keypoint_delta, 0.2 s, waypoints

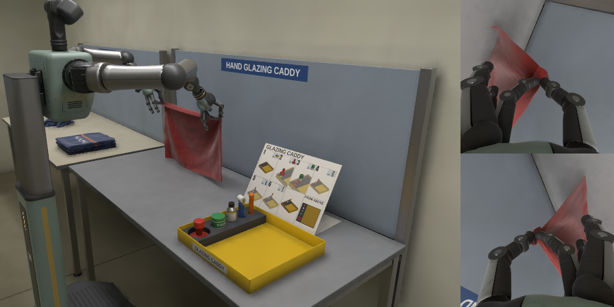R -54 396 1847, 52 75 41, -78 61 -13, 0, tips 0 -13 144, 23 78 145, 0 3 146, -23 78 145. L -408 399 2278, 51 76 40, 30 -60 74, 0, tips 0 14 145, 23 -78 145, 0 -4 147, -23 -78 145. Base. Camera 772, 0 30 95, 100 -1 0

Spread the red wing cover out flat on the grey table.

R476529479498504496489508495t500524487i500501500m500464472r500500500 L471531478499502499499502499t500473485i500499500m500538471r500500500 B500500500
